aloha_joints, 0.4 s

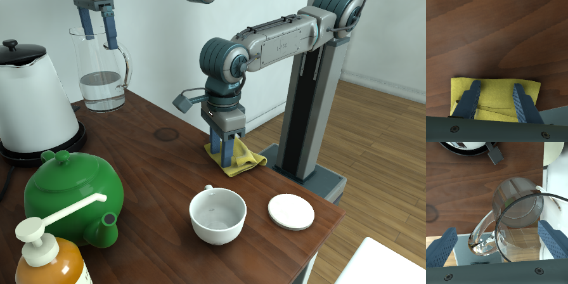R joints 33 -2 78 -2 -111 0, 656 -221 198, 0 0 -100, 0 -100 0, 110. L joints 23 -8 64 -8 -86 -16, 609 157 15, 1 0 -100, -34 -94 -1, 44. Torso joints 931. Camera 982 500 392, -59 -58 -56, -71 71 1
[0.401, -0.143, 1.109, -0.135, -1.502, -0.283, 0.40, 0.576, -0.039, 1.359, -0.036, -1.935, 0.007, 1.00, 0.931]

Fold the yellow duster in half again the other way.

[0.322, -0.152, 1.209, -0.148, -1.535, 0.000, 0.40, 0.578, -0.040, 1.358, -0.036, -1.935, 0.008, 1.00, 0.931]
